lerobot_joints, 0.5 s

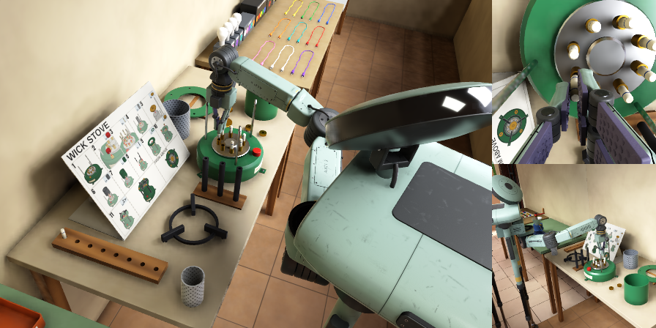R joints 69 104 -82 74 -79 101 85, 736 -308 158, 0 -1 -100, -98 -21 0, 6. Torso joints 619. Base. Camera 93 538 959, 39 -63 -67, -80 -60 10
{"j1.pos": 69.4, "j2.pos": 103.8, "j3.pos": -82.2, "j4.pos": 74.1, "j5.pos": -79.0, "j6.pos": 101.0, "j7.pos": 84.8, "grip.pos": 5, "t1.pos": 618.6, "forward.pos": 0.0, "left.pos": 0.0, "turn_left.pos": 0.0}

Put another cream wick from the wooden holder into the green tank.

{"j1.pos": 69.8, "j2.pos": 103.0, "j3.pos": -82.4, "j4.pos": 74.7, "j5.pos": -78.9, "j6.pos": 100.5, "j7.pos": 84.9, "grip.pos": 0, "t1.pos": 618.6, "forward.pos": -0.1, "left.pos": -0.1, "turn_left.pos": 0.0}
